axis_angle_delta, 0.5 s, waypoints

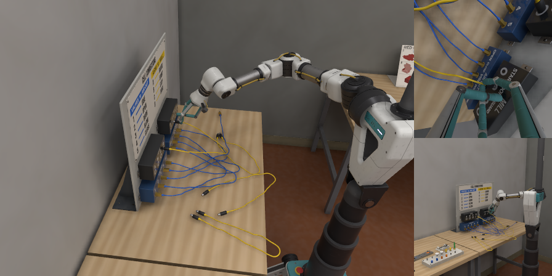R 671 -505 153, 49 -11 -87, 85 -19 50, 24, tips 0 41 169, 6 2 198, -7 3 199. Base. Camera 662 789 1052, -7 -79 -61, -100 7 3

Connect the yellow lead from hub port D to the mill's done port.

position: 0.6 -0.1 0.0; rotation: -0.17 -0.35 -0.92 0.5; gripper: 4.5; thumb: 0.0 0.0 0.0; index: -2.9 -0.2 -1.2; middle: 3.0 -0.2 -1.2
base: 0.0 0.1 0.0
